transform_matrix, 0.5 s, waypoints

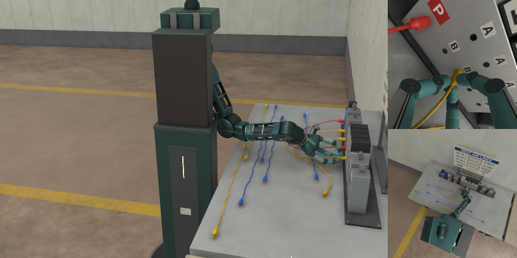R 3 -590 51, -1 -91 -40, -87 -19 45, 9, tips 0 -12 151, 14 8 152, -9 5 151. Base. Camera -1620 -495 874, 87 27 -40, 28 -96 -4
matrix: 0.493 -0.870 -0.008 0.003 -0.356 -0.193 -0.914 -0.590 0.794 0.454 -0.405 0.051; gripper: 0.009; thumb: 0.000 -0.012 0.151; index: 0.014 0.008 0.152; middle: -0.009 0.005 0.151
base: 0.000 0.000 0.000

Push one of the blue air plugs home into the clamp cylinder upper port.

matrix: 0.493 -0.870 -0.009 0.010 -0.358 -0.194 -0.913 -0.557 0.793 0.453 -0.407 0.073; gripper: 0.031; thumb: 0.000 -0.024 0.153; index: 0.021 0.012 0.153; middle: -0.021 0.012 0.153
base: 0.000 0.000 -0.001
